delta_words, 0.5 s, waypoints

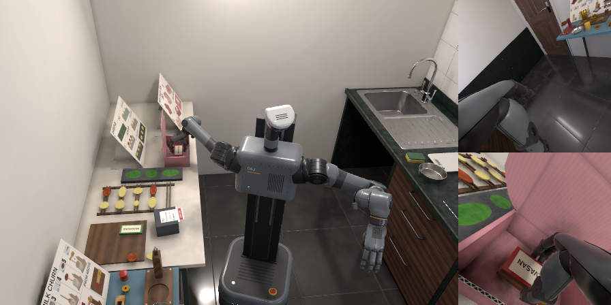R -281 1430 1861, 0 100 0, -100 0 -8, 55, tips 17 8 124, 27 80 125, 6 80 125, -16 81 121. L 554 1185 902, 0 100 0, 23 0 97, 96, tips 17 13 122, 29 -106 123, 6 -107 125, -18 -107 121. Base. Camera 1475, 2 61 79, 100 -3 0

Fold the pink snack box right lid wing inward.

R right 0 tipaway 0 open 7t500499500i501507500m500506500r499506500 L right 0 B501500500
